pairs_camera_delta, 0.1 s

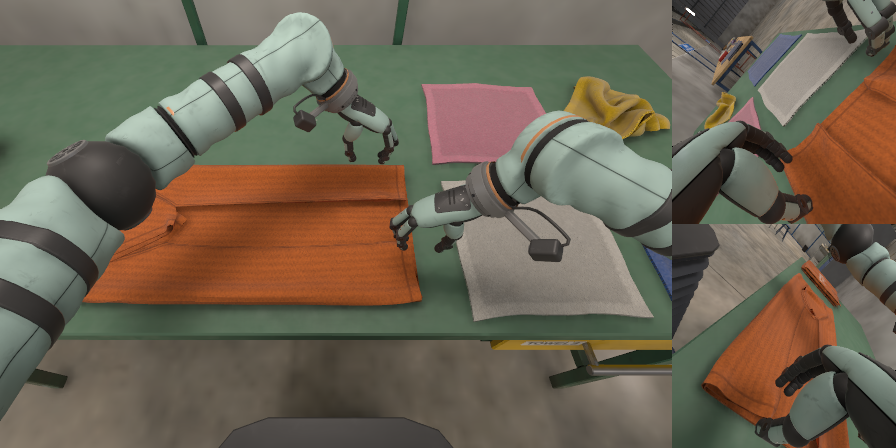R 124 29 469, 0 55 84, -99 -14 10, 37, tips 13 15 104, 18 64 106, 3 64 105. L 54 -117 567, 0 56 83, -100 0 0, 37, tips 13 -15 104, 18 -64 105, 3 -64 105. Base. Head 0 45. Camera 1293, 0 -55 -83

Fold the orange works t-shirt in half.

R: position x=-13 y=+20 z=+4 rotation rx=-0.4 ry=-3.3 rz=-4.8 grip=+1 thumb thumb_x=+0 thumb_y=+0 thumb_z=+0 index index_x=+0 index_y=+0 index_z=-1 middle middle_x=+0 middle_y=+0 middle_z=+0 | L: position x=+27 y=+8 z=+11 rotation rx=+0.4 ry=+0.0 rz=-0.2 grip=-1 thumb thumb_x=+0 thumb_y=+0 thumb_z=+0 index index_x=+0 index_y=+1 index_z=+0 middle middle_x=+0 middle_y=+0 middle_z=+0 | base forward=+0 left=+0 turn_left=+0.0 | head pan=+0.0 tilt=+0.2
